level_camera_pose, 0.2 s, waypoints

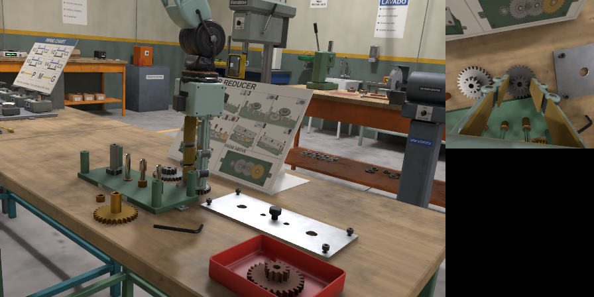R -52 320 975, 0 100 0, 48 0 -87, 54. Base. Camera 356, 2 24 97, 100 -7 0
R487580494500600500548500413054 B500500500

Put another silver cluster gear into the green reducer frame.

R487580494500600500549500413031
